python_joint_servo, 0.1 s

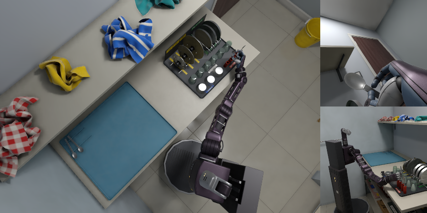R joints 162 126 -62 37 116 -48 -40, 49 -826 151, 88 -45 14, -45 -74 50, 1, tips 15 28 90, 16 48 91, 5 36 55, -8 34 49, -17 32 45. Torso joints 580. Base. Camera 342 -86 1290, 6 -20 -98, -96 -29 0
arm.servo_j([2.821, 2.191, -1.086, 0.646, 2.029, -0.838, -0.695])
arm.gripper.move(0.001)
arm.move_thumb(0.015, 0.028, 0.090)
arm.move_index(0.016, 0.048, 0.091)
arm.move_middle(0.005, 0.036, 0.055)
arm.move_ring(-0.008, 0.034, 0.049)
arm.move_little(-0.017, 0.032, 0.045)
torso.move(0.580)
base.move(0.000, 0.000, 0.000)

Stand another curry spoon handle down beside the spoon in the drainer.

arm.servo_j([2.827, 2.216, -1.120, 0.700, 2.008, -0.789, -0.606])
arm.gripper.move(0.000)
arm.move_thumb(0.015, 0.032, 0.089)
arm.move_index(0.017, 0.043, 0.089)
arm.move_little(-0.016, 0.032, 0.045)
